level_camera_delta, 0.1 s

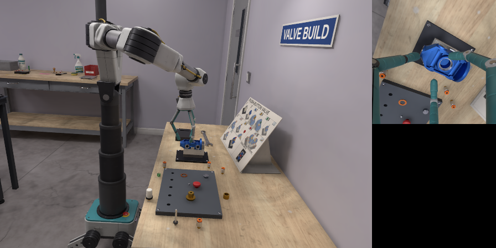R 31 447 1162, 9 100 0, 100 -9 -4, 62, tips 0 -37 199, 32 19 200, -33 19 200. Base. Camera 1431, 2 31 95, 100 -6 0

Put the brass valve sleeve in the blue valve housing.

R522492453501516502483t500509500i493496500m507496500 B500500500
